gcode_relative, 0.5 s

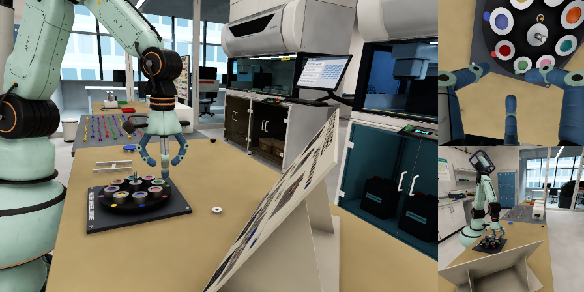R 213 -320 93, 0 0 -100, 43 90 0, 53, tips 0 -42 145, 26 15 134, -26 15 134. Base. Camera -86 -878 328, 63 73 -27, 76 -65 4

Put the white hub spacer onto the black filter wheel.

G91 G1 X23.2 Y-42.2 Z-14.6 A0.2 B0.4 C2.3 S32.0
M100 (thumb) 0.0 7.1 -3.0
M100 (index) -6.6 -3.7 -4.0
M100 (middle) 6.6 -3.1 -4.0
